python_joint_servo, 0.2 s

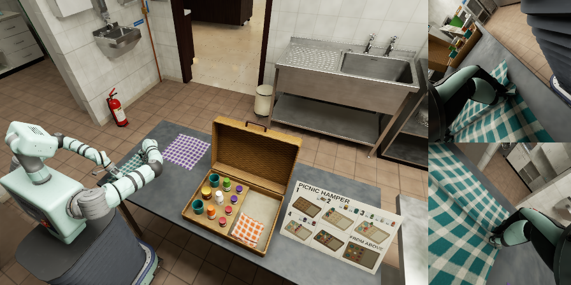R joints 79 27 -81 64 121 -50 -33, 546 21 813, 1 0 -100, 11 99 0, 0, tips 14 31 106, 19 41 105, 6 39 106. L joints 63 49 -81 121 74 -49 13, 334 26 813, 0 0 -100, -5 100 0, 0, tips 12 -32 105, 18 -40 105, 2 -38 105. Torso joints 238. Base. Camera -119 -902 1944, 62 35 -70, 45 -89 -5
right.servo_j([1.370, 0.480, -1.421, 1.112, 2.115, -0.865, -0.574])
right.gripper.move(0.000)
right.move_thumb(0.014, 0.031, 0.106)
right.move_index(0.019, 0.041, 0.105)
right.move_middle(0.006, 0.039, 0.106)
left.servo_j([1.106, 0.855, -1.408, 2.110, 1.297, -0.858, 0.225])
left.gripper.move(0.000)
left.move_thumb(0.012, -0.032, 0.105)
left.move_index(0.018, -0.040, 0.105)
left.move_middle(0.002, -0.038, 0.105)
torso.move(0.238)
base.move(0.000, 0.000, 0.000)

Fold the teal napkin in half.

right.servo_j([1.368, 0.479, -1.420, 1.110, 2.115, -0.867, -0.577])
right.move_thumb(0.015, 0.056, 0.096)
right.move_index(0.016, 0.027, 0.098)
right.move_middle(0.004, 0.032, 0.101)
left.servo_j([1.105, 0.857, -1.408, 2.109, 1.299, -0.855, 0.222])
left.move_thumb(0.015, -0.056, 0.095)
left.move_index(0.016, -0.026, 0.097)
left.move_middle(0.005, -0.031, 0.101)
